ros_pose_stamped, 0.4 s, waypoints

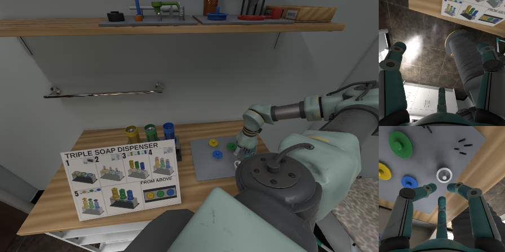R 169 -568 114, 0 1 -100, -73 68 0, 26, tips 0 -21 147, 18 11 147, -18 11 147. L 429 141 483, 0 0 -100, 0 -100 0, 142, tips 0 82 147, 71 -41 147, -71 -41 147. Base. Head -50 41. Camera 78 -66 691, 48 -57 -66, -76 -65 0
right_pose: {position: {x: 0.1691, y: -0.5676, z: 0.1144}, orientation: {x: -0.401, y: 0.916, z: 0.003, w: 0.002}}
right_gripper: {position: 0.0260}
right_thumb: {thumb_x: 0.0000, thumb_y: -0.0210, thumb_z: 0.1468}
right_index: {index_x: 0.0180, index_y: 0.0105, index_z: 0.1468}
right_middle: {middle_x: -0.0182, middle_y: 0.0107, middle_z: 0.1470}
left_pose: {position: {x: 0.4293, y: 0.1409, z: 0.4829}, orientation: {x: -1.000, y: 0.000, z: 0.001, w: 0.000}}
left_gripper: {position: 0.1421}
left_thumb: {thumb_x: 0.0000, thumb_y: 0.0820, thumb_z: 0.1466}
left_index: {index_x: 0.0711, index_y: -0.0410, index_z: 0.1465}
left_middle: {middle_x: -0.0711, middle_y: -0.0410, middle_z: 0.1465}
base: {forward: 0.0000, left: 0.0000, turn_left: 0.000}
head: {pan: -0.867, tilt: 0.721}

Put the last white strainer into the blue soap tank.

right_pose: {position: {x: 0.1611, y: -0.5716, z: 0.0471}, orientation: {x: -0.401, y: 0.916, z: 0.001, w: 0.001}}
right_gripper: {position: 0.0258}
right_thumb: {thumb_x: 0.0000, thumb_y: -0.0209, thumb_z: 0.1468}
right_index: {index_x: 0.0179, index_y: 0.0105, index_z: 0.1469}
right_middle: {middle_x: -0.0182, middle_y: 0.0105, middle_z: 0.1468}
left_pose: {position: {x: 0.4297, y: 0.1409, z: 0.4827}, orientation: {x: -1.000, y: 0.000, z: 0.001, w: 0.000}}
base: {forward: -0.0001, left: -0.0001, turn_left: 0.000}
head: {pan: -0.865, tilt: 0.721}
